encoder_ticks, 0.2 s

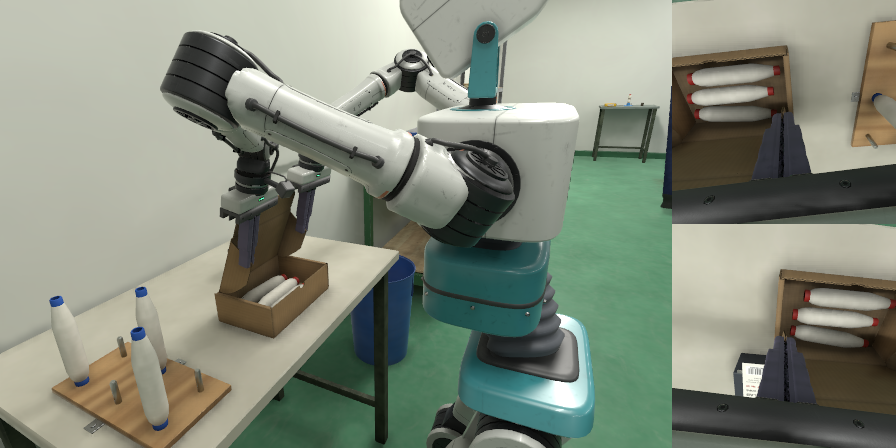R joints 125 19 -128 100 -72 58 71, 508 -95 173, 24 1 -97, 5 100 2, 2. L joints 122 27 -124 102 -78 62 70, 507 125 173, 24 -1 -97, -4 100 -2, 2. Torso joints 359. Base. Camera -34 701 515, 46 -83 -33, -88 -47 -4
3473,2270,593,3182,1230,2707,2854,2,3435,2355,642,3209,1166,2758,2842,2,359,0,0,2048

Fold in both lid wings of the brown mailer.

3476,2289,587,3323,1020,2667,3063,0,3453,2374,605,3352,979,2699,3030,0,359,0,0,2048
